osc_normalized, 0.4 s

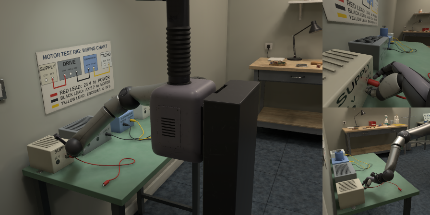R 668 -147 54, 74 -2 -67, -3 -100 0, 13, tips 13 21 104, 13 58 105, 5 37 62, -9 34 55. Base. Camera -299 756 660, 45 -84 -30, -88 -47 -3

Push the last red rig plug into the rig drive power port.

[-0.180, -0.003, 0.156, 0.000, 0.000, 0.000, 0.65, 0.000, -0.006, 0.000, 0.000, 0.000, 0.000, 0.000, 0.000, 0.000, 0.000, 0.000, 0.000, -0.002, 0.000, -0.001]
